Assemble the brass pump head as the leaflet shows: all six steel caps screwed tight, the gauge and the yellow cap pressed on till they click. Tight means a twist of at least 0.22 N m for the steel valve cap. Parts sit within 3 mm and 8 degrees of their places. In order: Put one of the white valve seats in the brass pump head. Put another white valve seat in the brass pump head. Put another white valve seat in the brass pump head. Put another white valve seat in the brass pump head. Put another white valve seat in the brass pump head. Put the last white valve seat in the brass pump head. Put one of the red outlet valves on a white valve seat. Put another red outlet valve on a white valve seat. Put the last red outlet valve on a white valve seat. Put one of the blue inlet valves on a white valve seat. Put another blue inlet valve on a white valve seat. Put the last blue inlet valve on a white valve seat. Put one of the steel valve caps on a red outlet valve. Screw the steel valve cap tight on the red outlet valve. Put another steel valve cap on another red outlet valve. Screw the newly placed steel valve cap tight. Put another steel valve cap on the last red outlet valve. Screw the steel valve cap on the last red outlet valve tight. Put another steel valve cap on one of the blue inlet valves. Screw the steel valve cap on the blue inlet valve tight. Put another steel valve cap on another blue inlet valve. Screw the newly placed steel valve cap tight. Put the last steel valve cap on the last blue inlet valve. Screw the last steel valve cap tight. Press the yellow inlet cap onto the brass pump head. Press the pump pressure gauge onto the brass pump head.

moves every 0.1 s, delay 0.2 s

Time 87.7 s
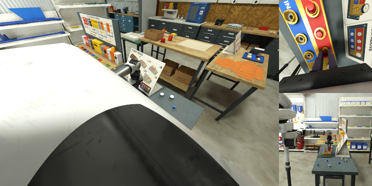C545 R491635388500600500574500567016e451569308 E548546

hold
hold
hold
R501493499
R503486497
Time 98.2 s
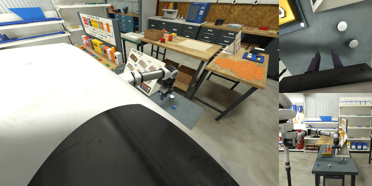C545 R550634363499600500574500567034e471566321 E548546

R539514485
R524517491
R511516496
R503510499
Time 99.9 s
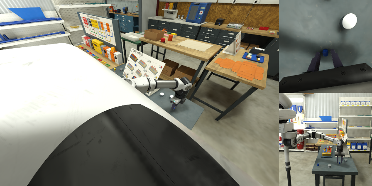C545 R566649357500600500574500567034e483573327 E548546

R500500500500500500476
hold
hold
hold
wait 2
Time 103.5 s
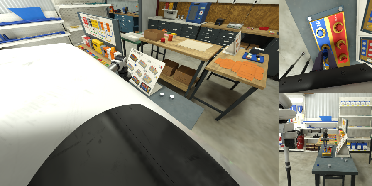C545 R470629388500600500574500567016e445567302 E548546

R500507500
R500506500
R500506500
R500506500
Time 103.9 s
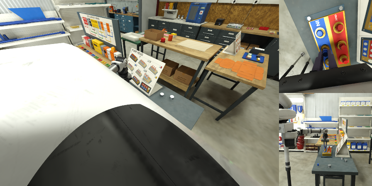C545 R471632388500600500574500567016e445568302 E548546

R500507500
R500507500
R500504500
R500502500500500500519
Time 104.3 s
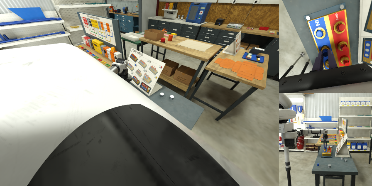C545 R471634388500600500574500567016e445570302 E548546

hold
R500501500
hold
hold
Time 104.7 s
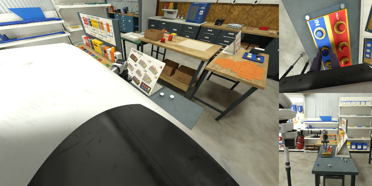C545 R471635388500600500574500567035e445570302 E548546

hold
R500494500
R500486500
R500477500
R500472500
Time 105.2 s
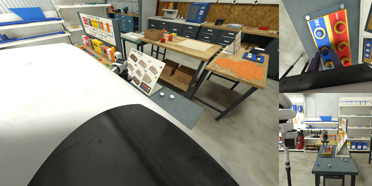C545 R471632388500600500574500567035e445569302 E548546

R500470500
R500471500
R500477500
R500484500
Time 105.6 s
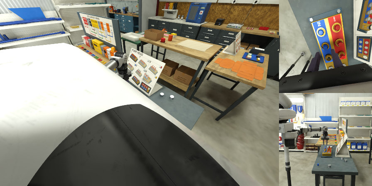C545 R470620388500600500574500567035e446563301 E548546

R500492500
hold
hold
hold
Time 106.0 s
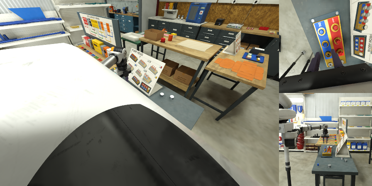C545 R470616388500600500574500567035e446560301 E548546

B500502500
B499505500
B499509500
B499512500
B499516500
B498519500
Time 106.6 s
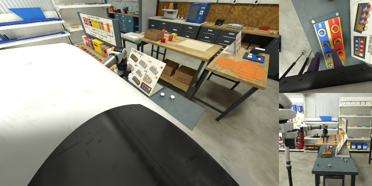C545 R470616388500600500574500567035e446561302 E548546

B498522500
B498525500
B498529500
B497531501
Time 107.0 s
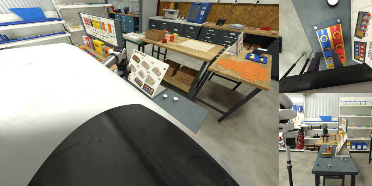C545 R470616388500600500574500567035e445561303 E548546

B496534501
B496536500
B497538500
B497540500
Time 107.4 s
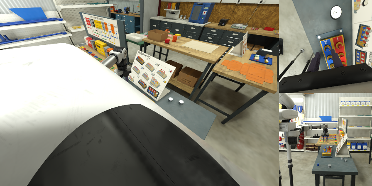C545 R470616388500600500574500567035e445561303 E548546

B496542500
B496543500
B496544501
B496545501
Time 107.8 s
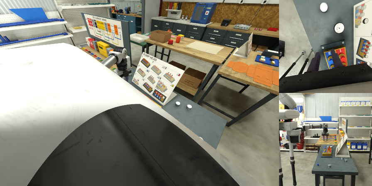C545 R470616388500600500574500567035e444560303 E548546

B496546500
B496546500
B496546500
B496546500
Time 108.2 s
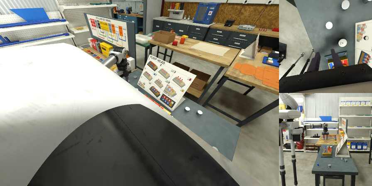C545 R470616388500600500574500567035e444560303 E548546

B496545500
B496544501
B496543501
B496542500
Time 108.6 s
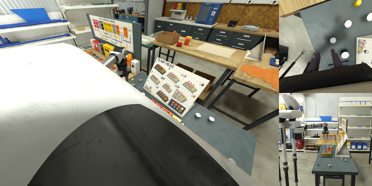C545 R470616388500600500574500567035e444560303 E548546

B496540500
B496538500
B497536500
B497534500
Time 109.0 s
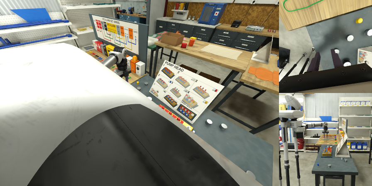C545 R470616388500600500574500567035e445560303 E548546

B497531500
B497528500
B498525500
B498522501
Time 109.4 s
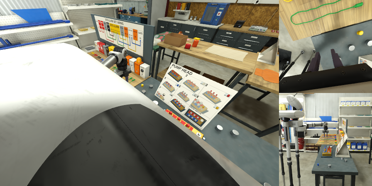C545 R470616388500600500574500567035e445560302 E548546

B498519501
B499515500
B499512500
B499508500
